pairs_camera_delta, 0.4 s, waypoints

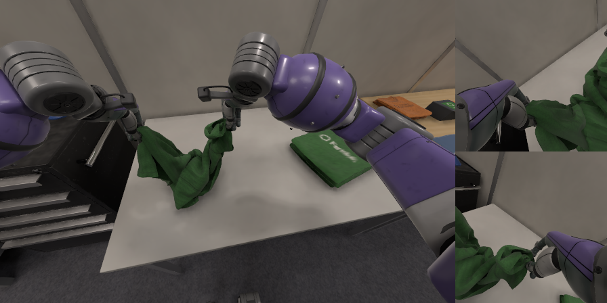R 7 -74 448, 0 67 75, -18 -73 65, 0, tips 18 52 121, 22 69 125, 5 39 121, -12 53 122. L -239 -40 418, 0 67 74, 17 73 -66, 0, tips 15 -38 126, 22 -50 126, 4 -49 126, -12 -47 122. Base. Head -10 48. Camera 1367, 0 -67 -74

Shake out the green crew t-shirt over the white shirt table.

R: position x=+34 y=-44 z=-30 rotation rx=-0.4 ry=+0.3 rz=+0.5 thumb thumb_x=+2 thumb_y=+23 thumb_z=-14 index index_x=-1 index_y=-18 index_z=-5 middle middle_x=+1 middle_y=-1 middle_z=+0 ring ring_x=+0 ring_y=+1 ring_z=+0 | L: position x=-20 y=-38 z=-36 rotation rx=+0.0 ry=+0.1 rz=-0.1 thumb thumb_x=+5 thumb_y=-39 thumb_z=-20 index index_x=-3 index_y=+22 index_z=-11 middle middle_x=+1 middle_y=+12 middle_z=-7 ring ring_x=+0 ring_y=+0 ring_z=+0 | base forward=+0 left=+0 turn_left=+0.0 | head pan=-0.1 tilt=+0.0
